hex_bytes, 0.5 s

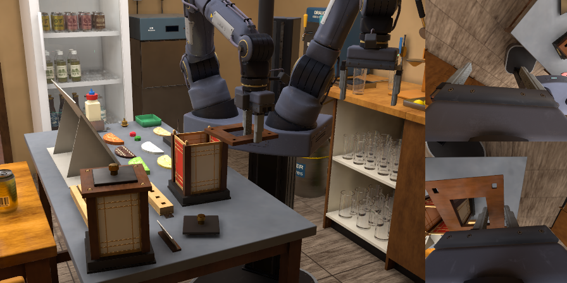R 106 358 1162, 0 100 -1, 52 -1 -86, 35. L 380 247 1123, 0 100 0, -88 0 48, 110. Base. Camera 584, 0 31 95, 100 -1 0

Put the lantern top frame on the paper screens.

5B528B805807804987C51800800800800800800000800800800
